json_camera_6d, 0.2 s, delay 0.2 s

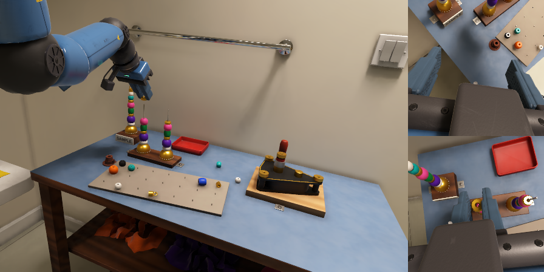R -188 -133 810, 15 51 84, 93 22 -30, 19. L -403 -160 751, 52 69 51, 36 37 -86, 94. Camera 399, 10 -93 -36
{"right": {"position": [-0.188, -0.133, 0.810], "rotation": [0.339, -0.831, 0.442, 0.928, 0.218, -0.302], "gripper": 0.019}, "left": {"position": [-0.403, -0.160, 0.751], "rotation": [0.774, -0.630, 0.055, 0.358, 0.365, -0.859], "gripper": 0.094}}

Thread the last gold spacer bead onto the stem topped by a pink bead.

{"right": {"position": [-0.191, -0.108, 0.820], "rotation": [0.339, -0.830, 0.443, 0.928, 0.218, -0.302], "gripper": 0.000}, "left": {"position": [-0.403, -0.160, 0.752], "rotation": [0.774, -0.630, 0.055, 0.358, 0.365, -0.859], "gripper": 0.094}}
